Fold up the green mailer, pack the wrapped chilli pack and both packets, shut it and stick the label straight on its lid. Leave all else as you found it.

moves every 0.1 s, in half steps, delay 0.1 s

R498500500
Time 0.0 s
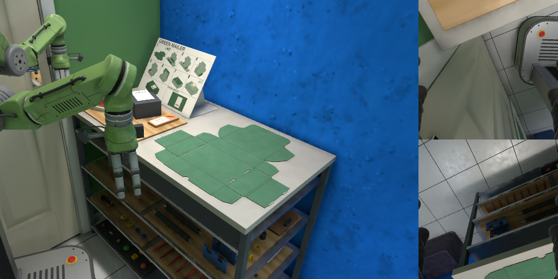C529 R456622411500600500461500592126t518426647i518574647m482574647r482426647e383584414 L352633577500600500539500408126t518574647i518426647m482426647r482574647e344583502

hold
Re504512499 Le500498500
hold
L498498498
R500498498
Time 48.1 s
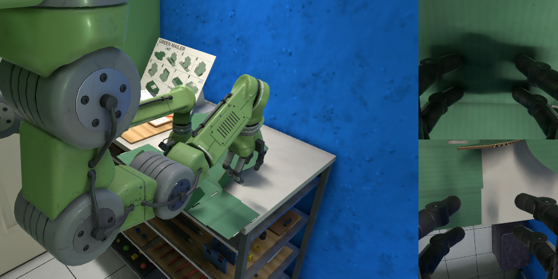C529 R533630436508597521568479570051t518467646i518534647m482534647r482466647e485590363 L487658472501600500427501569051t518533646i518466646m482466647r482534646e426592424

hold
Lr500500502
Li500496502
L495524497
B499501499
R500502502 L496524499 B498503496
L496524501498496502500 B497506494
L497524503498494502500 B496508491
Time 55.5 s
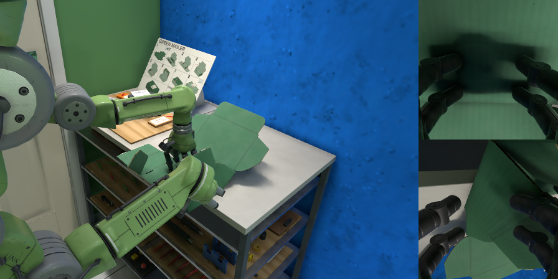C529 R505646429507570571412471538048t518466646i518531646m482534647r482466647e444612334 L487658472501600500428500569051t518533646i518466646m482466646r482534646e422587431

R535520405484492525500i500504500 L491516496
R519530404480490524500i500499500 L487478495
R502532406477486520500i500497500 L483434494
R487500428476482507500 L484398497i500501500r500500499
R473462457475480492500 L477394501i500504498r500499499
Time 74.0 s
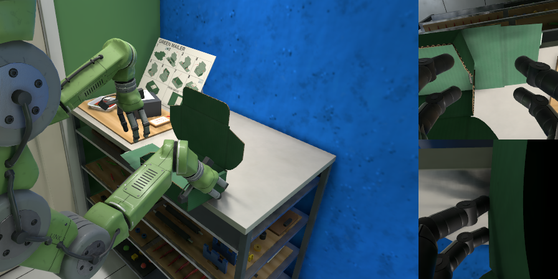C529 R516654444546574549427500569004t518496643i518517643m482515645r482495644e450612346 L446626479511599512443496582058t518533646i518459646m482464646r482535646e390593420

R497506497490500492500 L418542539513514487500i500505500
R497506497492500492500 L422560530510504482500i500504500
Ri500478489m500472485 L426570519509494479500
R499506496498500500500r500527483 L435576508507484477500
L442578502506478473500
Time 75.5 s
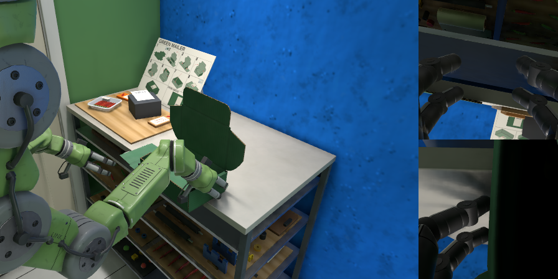C529 R516655444550573546428507569003t518497643i518516642m482514644r482495644e450612347 L418667485559566546428517568052t518534646i518466646m482466646r482534646e365614381

hold
hold
L502500498
Ri500477488m500472486
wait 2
L509524516503502495500
L519548533508504492500
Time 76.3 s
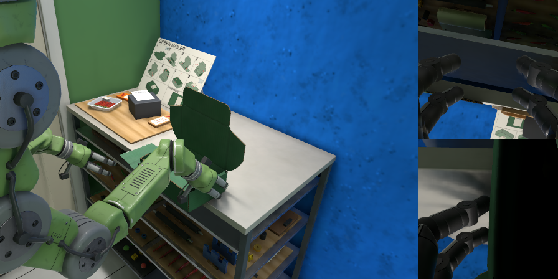C529 R516655444550573546428507569003t518497643i518516642m482514644r482495644e450612347 L419667484559566546428517568052t518534646i518466646m482466646r482534646e365614381

L528542541508504493500
L533522538503502497500
L530496529500500498500
L525472518498500498500
L520444504497500497500
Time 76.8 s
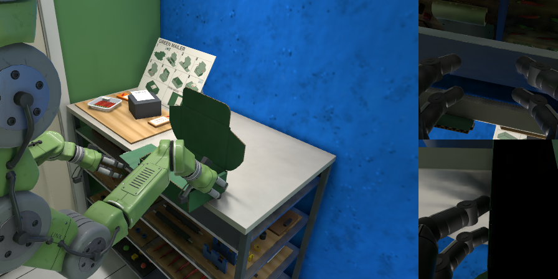C529 R516655444550573546428507569003t518497643i518516642m482514644r482495644e450612347 L426674494564561547431518570052t518534646i518466646m482466646r482534646e367617392

L516424491493500496500
L523414480484502497500m500499501
Rt500511494i500477488m500474487r500527484 L534410475480504498500
L545414483482504498500
Rm500477488 L548420496484504497500m500497500
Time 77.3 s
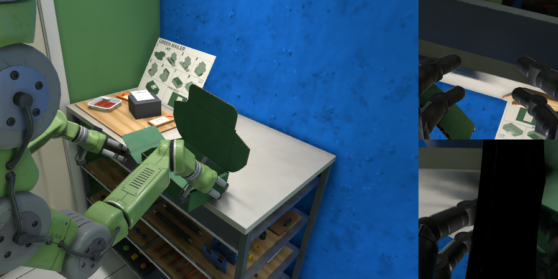C529 R516655444550573546428506569003t519497643i518516642m482511644r482492645e450612347 L432655491566564540432527568052t518534646i518466646m482468647r482534646e367615393

L549422502485504495500m500497500
Ri500476487r500531481 L550422505485504493500m500497500
Rm500478489r500533479 L551428501487502495500m500497500
Rt499514493i500480490 L555438492487502495500
L564458477489502495500
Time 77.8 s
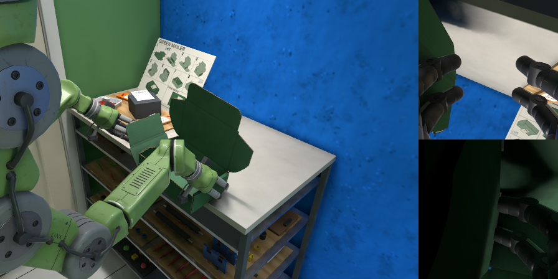C529 R516655444550573546428506569003t519495644i518515641m482511644r482492646e450612347 L445635491569566530435538566052t518534646i518466646m482466647r482534646e371611403

Rt500514492 L575480465491502496500m500501500
L580496464
L578504470501500496500
L568518478510496494500i500498500
L556534486518492492500
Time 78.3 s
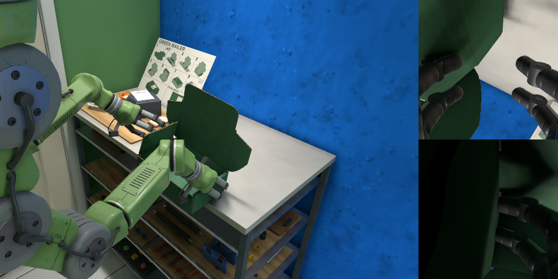C529 R516655444550573546428507569003t518495644i518515641m482512644r482493645e450612347 L465630484571565526437544564048t518534646i518470646m482465647r482534646e376610408

Rm501475487r500529481 L545546491528490496500i500491502
L532550495534492501500i500492502
L520546492537494510500i500494501
L510538490535496518500i500496501
L505532489532498523500
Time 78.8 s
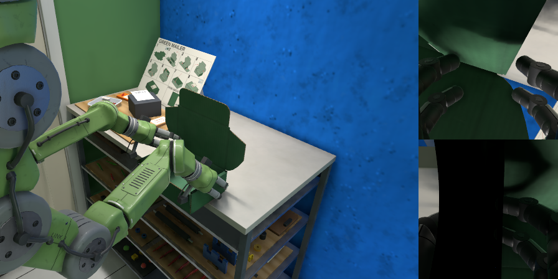C529 R516655444550573546428507569003t518495644i518515641m482514645r482495645e450612347 L476640482569556545433528568054t518534646i518464647m482465647r482534646e375614404

L504526491529500525500i500500501
L501516496519500516500i500502500
Li500503500
Ri501480489r501528482
L498502500i500504499
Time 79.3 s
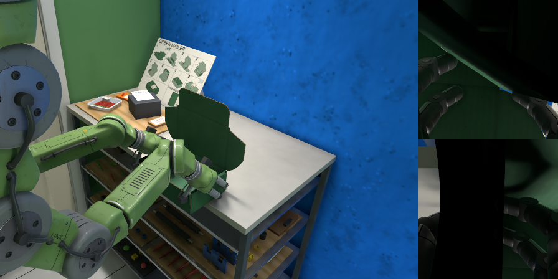C529 R516655444550573546428507569003t518495644i518515641m482514645r482495645e450612347 L477645481561556557430504571056t518534646i518462647m482465647r482534646e375614403

Li500505499
Li500505499
Li500505499
L496500499t500498500i500502500m500502500r500498501
L485508495497494505500t500495500i500501500m500505500r500496500
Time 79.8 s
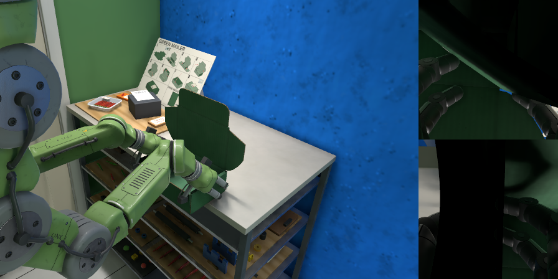C529 R516655444550573546428507569003t518495644i518515641m482514645r482495645e450612347 L477645481561556557430504571054t518534646i518464647m482465647r482534646e375614403

L475516492491488512500i500499500r500495500
L480522496487490513500t500495500i500501500m500505500r500495500
L491524502487498513500t500495500i500501500m500505500r500495500
L497522505486500515500t500495500i500501500m500505500r500495500
L499518506486500515500t500495500m500505500r500495500
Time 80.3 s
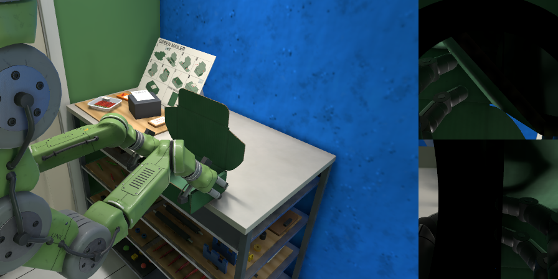C529 R516655444550573546427507568003t518495644i518515641m482514645r482495645e450612347 L474650480552565555426503567049t518527647i518462647m482472647r482528647e377614404

L499512504489500512500t500495500m500505500r500495500
L500510502494502509500t500495500m500505500r500495500
L498506502t500495500m500505500r500495500
L498504502500500502500t500495500m500500499r500495500
L498502502t501500500r500495500
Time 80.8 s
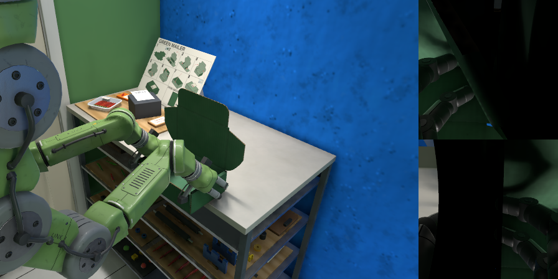C529 R516655444550573546427507568003t518495644i518515641m482514645r482495645e450612347 L473654481546574549426502567041t518520647i518462647m482478647r482521646e381613407

L498502502500500502500t500501500r500495500
Lt500495498i500507499m500507498r500495498
L498500500t500485494i500522495m500521493r500482492
L496500501502500500500t500477490i500534490m500533486r500471484
L498498502502500500500t500478489i500531489m500533484r500468482
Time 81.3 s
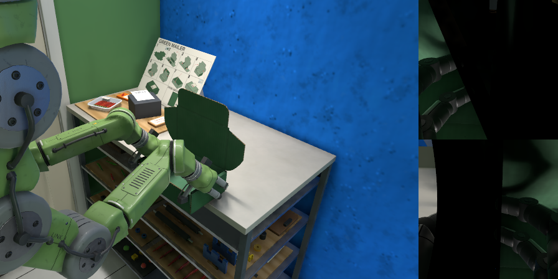C529 R516655444550573546427507568003t518495644i518515641m482514645r482495645e450612347 L473654482545575549426501567030t518515645i518469646m482480645r482515645e381612407

L500496500t500482491i500522492m500528486r500472485
Li500513496m500525488
Lt500483493i500513496m500526488r500474487
Li500514495
hold
Lt500483491i500515493m500527486r500474485
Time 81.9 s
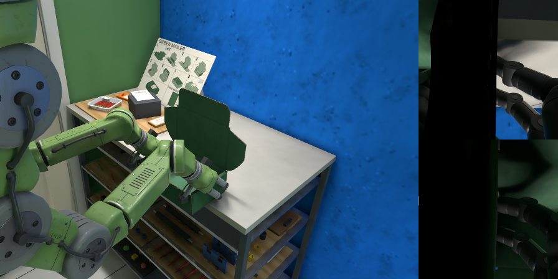C529 R517655444550573546428507568003t518495644i518514641m482513644r482494645e450612347 L472655482544575550426500567004t518507644i518487642m482488644r482507644e381613407

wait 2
R484494515500502502500 L485490523
R472484533 L464484552500502498500
R463484545500504500500 L461486573500506498500i500516491m500529484r500476485
R460494551498506500500 L467492583500508500500t500485491i500518490r500477486
R467500556498508500500t500512493i501478488m501472486r501526483 L485496589500512500500
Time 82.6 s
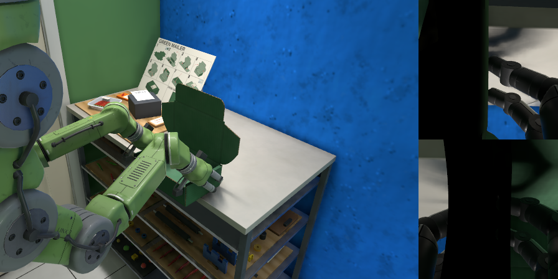C529 R511653450551573545429506570003t518496643i518516641m482515645r482496644e450611351 L467653491546574548428500569003t518505644i518485642m482486645r482505644e381612409

R477500560498514500500 L503496591502514500500
R492500564500520500500 L521496589502516500500
R506500565500522500500 L535494581500518498500
R519498562500526502500 L549492574500518498500
R527498555500526502500 L555494565500518500500
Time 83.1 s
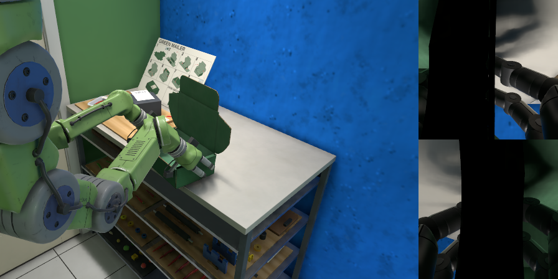C529 R507653467557574537439507579003t518496643i518516641m482515645r482496644e452605369 L470653514553575541439500579003t518505644i518486642m482487645r482506644e390607427

R520500537500520500500 L552498550500516500500
R510506519i501480490m501473487r501526483 L540504533500512498500
R501510506502504500500 L522508513500506498500t500486492i500519491r500477486
R498512500i501480490m501474487r501527482 L506510499
L501510494
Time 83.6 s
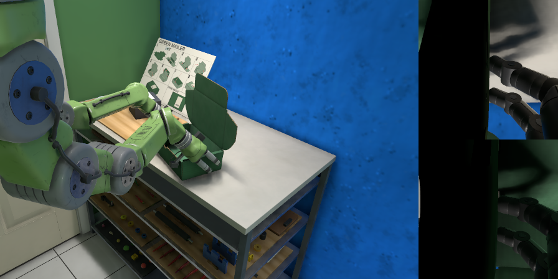C529 R512655476562574528452507587003t518495644i518514641m482514644r482495645e455598384 L481655527558575534449500586003t518506644i518486641m482487644r482506644e400598442

hold
hold
R497506495497498493500t500511495i501485493m501480492r501521488 L499504496508500500500t500489494i500514494m500522489r500482491
R495500495497494485500t500504499i500495498m500493498r500508497 L497500495517500498500t500496498i500505498m500508497r500494497
R495496493496494481500t500499500i500501500m500501500r500499500 L493496494522500495500t500501500i500499500m500499500r500501500
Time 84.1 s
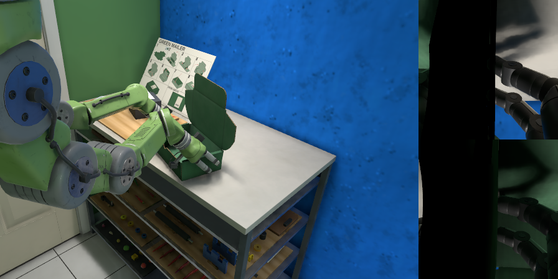C529 R512655476563572528452508587003t518495644i518515641m482514644r482495645e455598384 L481655527558573536449498586003t518506644i518486642m482487644r482507644e400599442

R495492493496494479500t500498500m500501500 L493492494524500493500t500502500
R494490490498494479500t500497500i500500499m500501500r500499499 L493488494524502493500t500503500i500499500m500498500r500500499
R494490490498494479500t500497500i500500499m500502500r500499499 L493488494524502495500m500498500r500501500
R496492491499494477500t500492501i500505501m500506500r500494499 L493490496524500495500t500508501i500496501m500494500r500507500
R498494491498494479500t500484502i500514504m500512501r500482500 L495492497524500493500t500514502i500487503m500489501r500516501
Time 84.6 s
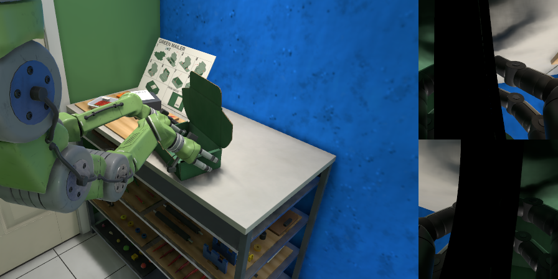C529 R511652475573561530449518584011t518492644i518519642m482516645r482491646e451601381 L479652526562562548450484585012t518509644i518481642m482484645r482510645e395605434

R498504491499496485500t500485502i500518505m500510501r500483501 Lt500514502i500485503
R499516494t500490501i500516504m500505501r500488501 Li500485503m500495501r500510501
R501524494i500511502m500500501r500496501 L501504496502500498500t500505501i500495502m500498501r500504501
R500528492t500498500i500508501 Li500502501
R498532489m500499500 Li500506500
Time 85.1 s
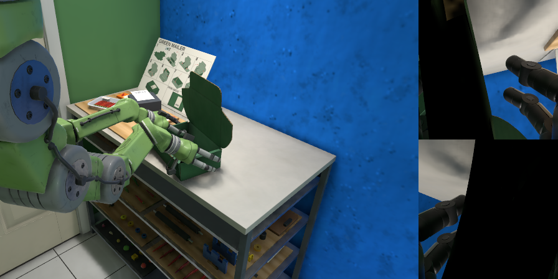C529 R511651476577555532449523583046t518475646i518538647m482526646r482474646e450602381 L479651527563555554449476583045t518525646i518464647m482474646r482525646e393608431

R499534487 Li500506500
R499532485i500502500 Li500506500
R501526484 Li500505500
R501508484i500501500m500501500 L502508498
R501490484i500500501 L502514498
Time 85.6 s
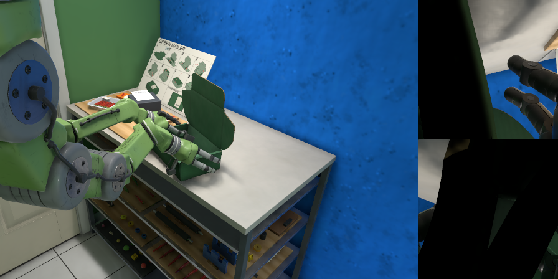C529 R511652476576557532449522583049t518474646i518540647m482525646r482474647e451601382 L478651527563555555449476583037t518526646i518472647m482474647r482526646e393608431

R503486488 L501518496
Ri500496500 L499524494i500501500
Ri500495499 L499530496
Ri500494499 L499534496
Ri500494499
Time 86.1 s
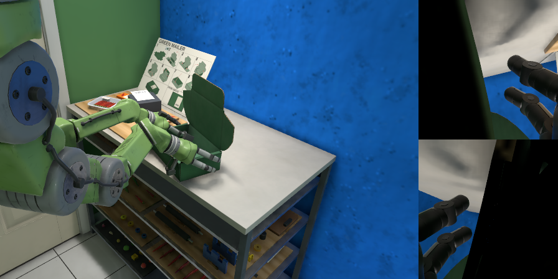C529 R511650474578554532449524583051t518474646i518541647m482526646r482474647e450602380 L479652527562556554449476583036t518526646i518473647m482474647r482526646e394607432

Ri500494499 L501528494
Ri500494499 L501510494
Ri500494500 L501490494
L501488494
Ri500496500 L501490496
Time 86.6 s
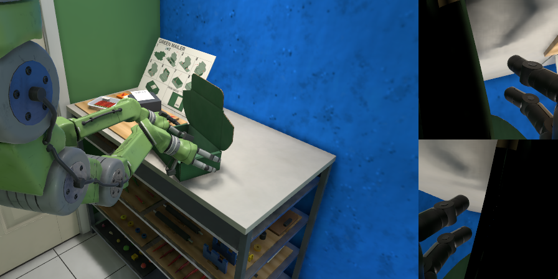C529 R511651475578554532449524583046t518474646i518536646m482526646r482474647e450602380 L478652527561558554449476583036t518526646i518473647m482474647r482526646e394607432

Ri500497500
R501498496500500498500
R501500496
Ri500498500
R501500496
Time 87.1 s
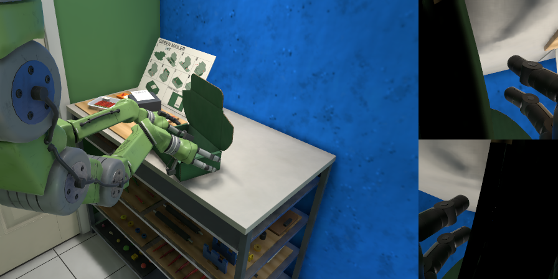C529 R511650475578554532449524583045t518474646i518535647m482526646r482474647e450603379 L479651527563555555449476583036t518526646i518473647m482474647r482526646e393608431

R501500494
hold
Ri500499500
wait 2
R500500498504500501500t500504500m500495500r500505500 Li500502499
R500500498507500504500i500499500
R498500498511498505500t500504500m500495500r500505500
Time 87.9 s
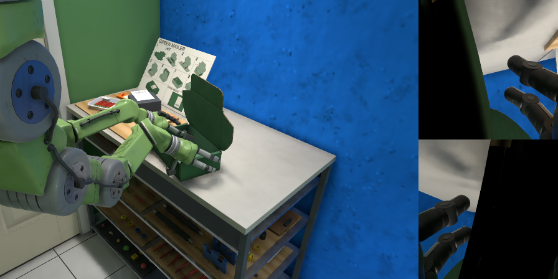C529 R511651475577555532449523583043t518476646i518535647m482524647r482476647e450603379 L479651527563555555449476583036t518526646i518474647m482474647r482526646e393608431

R498498500511498505500t500504500m500495500r500505500
R498498500511500505500t500504501m500495500r500505500
R498500500509500504500t500504501m500495500r500505500
R498498500t500505500m500500499r500505500
Rt500506500m500501500r500505500 Li500502500
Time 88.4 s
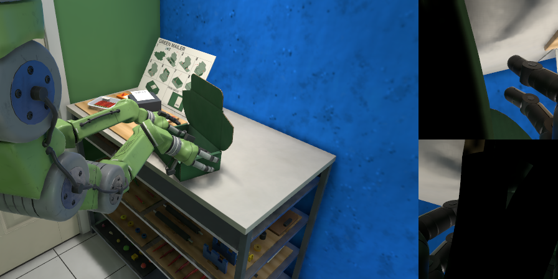C529 R510651475574556537448513584037t518483647i518535647m482519647r482483647e450604376 L479651527563555555449476583036t518526646i518474646m482474647r482526646e393608431

R498498498502500498500t500506500r500505500
Rt500505500r500505500
Rt500506500r500505500
Rt500506500r500503500
Rt500505500r500500499
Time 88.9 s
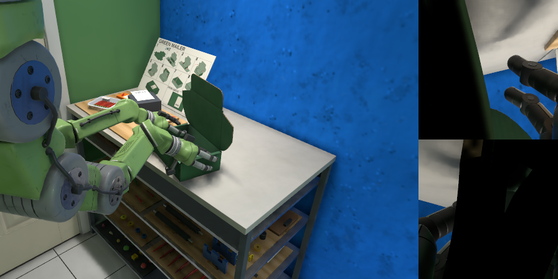C529 R510650475574555538448512585028t518492647i518535647m482520647r482489647e450604376 L479651527563555555449476583036t518526646i518474647m482474647r482526646e393608431

Rt500505497i500488498m500489496r500511495
Rt500513492i500474493m500476490r500524488
Rt500521486i500463487m500466482r500534479
Li500501500
Rt500516490i500481492r500527482 Li500499500
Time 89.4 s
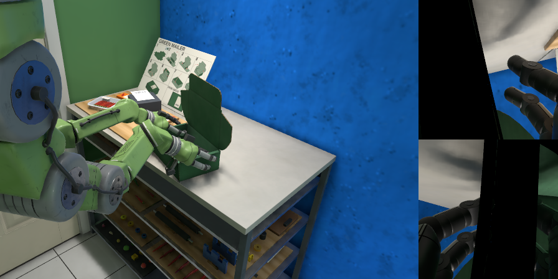C529 R510651475574556537448512585004t518499644i518518643m482515645r482496644e450604376 L479651527563555555449476583034t518526646i518475646m482474647r482526646e393608431

Ri500481492
R500500498
R500506498r500527483
R498512498
R498518498
R498524498
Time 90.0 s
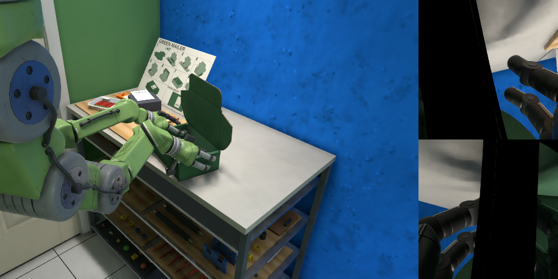C529 R510651475574556538448512584004t518499644i518518643m482515645r482496644e450604376 L479651526564555555449476583035t518526646i518474646m482474647r482526646e393608431

R499530496
R501536496t500516489i500480492m500470484r500528482
hold
R499536496
hold
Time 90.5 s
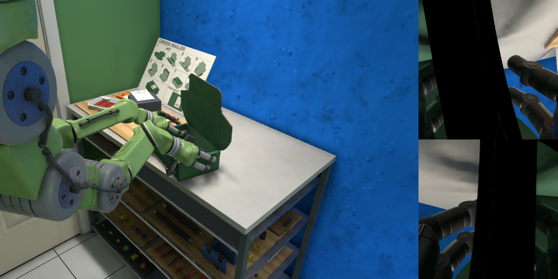C529 R510651475573556538448511584003t518498644i518517643m482514644r482495644e451604377 L478650526564554555449476583035t518526646i518474646m482474647r482526646e393608431

hold
R499536494495500493500t501515491i500484493m500475487r500525485 L502502502
R500536492492500492500t500506497i500493498m500489496r500511495
R500536492488500489500t500499500i500500501m500500501r500501500
R500536490488500489500i500501500m500501500r500499500
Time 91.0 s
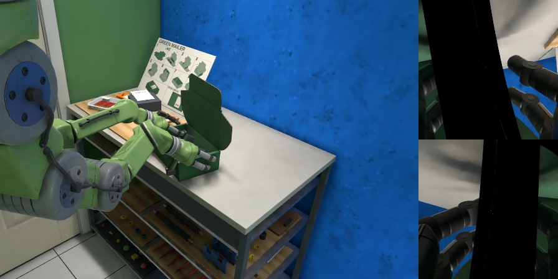C529 R510651475574556537447514584005t518497644i518518643m482514645r482494645e451603378 L478650526564554555449476583035t518526646i518474646m482474647r482526646e393608431

R501534488490500490500t500498500i500501500m500502500
R501530486490502488500t500498500i500501500m500503500r500500499
Rt500495500i500503500m500505500r500497499
Rt500484502i500513502m500511501r500485500
R503526488t501482502i500518502m500511501r500481501
